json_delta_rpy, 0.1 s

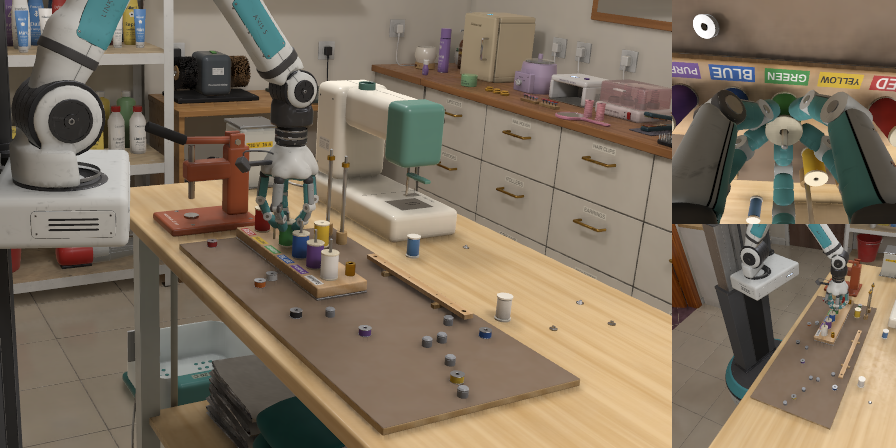R 454 156 889, -1 -1 -100, 55 84 -1, 25, tips 0 -20 146, 20 -6 147, 12 17 146, -13 17 146, -20 -6 147. Camera 179 -1447 1410, 21 93 -31, 98 -21 5

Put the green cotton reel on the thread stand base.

{"arm": {"position": {"x": -0.1, "y": 0.4, "z": -1.7}, "grip": 0.07, "ring": {"ring_x": 1.3, "ring_y": -0.1, "ring_z": 0.2}}}
